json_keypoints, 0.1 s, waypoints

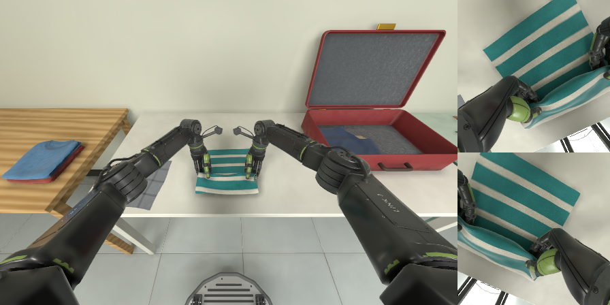R 527 -82 42, -72 20 -66, 68 0 -74, 11, tips 16 32 126, 21 58 126, 4 57 126, -13 51 122, -27 53 109. L 528 90 45, -72 -19 -66, -68 1 73, 9, tips 16 -34 125, 21 -58 126, 4 -59 126, -13 -53 122, -27 -55 110. Base. Head 0 46. Camera 106 0 625, 69 0 -72, 0 -100 0
{"right": {"points": [613.9, -106.4, 121.3, 517.0, -82.4, 52.9, 537.8, -82.5, 30.4], "thumb": [16.4, 32.0, 125.7], "index": [21.4, 57.9, 125.9], "middle": [4.0, 57.4, 125.8], "ring": [-13.0, 51.2, 122.2], "little": [-27.4, 52.9, 109.5]}, "left": {"points": [614.6, 113.7, 124.4, 518.1, 90.5, 55.4, 538.0, 90.3, 33.9], "thumb": [15.8, -34.2, 125.3], "index": [20.9, -57.9, 125.7], "middle": [4.3, -59.2, 125.6], "ring": [-13.1, -52.9, 122.0], "little": [-27.4, -54.5, 109.5]}, "base": [0.0, 0.0, 0.000], "head": [0.001, 0.801]}

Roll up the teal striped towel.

{"right": {"points": [619.2, -106.8, 114.1, 526.4, -82.4, 41.4, 540.1, -82.4, 26.7], "thumb": [15.6, 39.2, 124.1], "index": [21.2, 55.2, 125.0], "middle": [4.2, 56.2, 124.6], "ring": [-12.7, 51.6, 121.9], "little": [-27.4, 51.9, 109.5]}, "left": {"points": [619.7, 113.6, 117.6, 527.0, 90.3, 44.4, 540.7, 90.2, 29.8], "thumb": [14.7, -38.8, 124.2], "index": [20.7, -54.9, 124.6], "middle": [4.5, -56.9, 124.1], "ring": [-12.9, -51.8, 121.8], "little": [-27.0, -54.5, 109.5]}, "base": [-0.2, 0.1, 0.000], "head": [0.001, 0.786]}
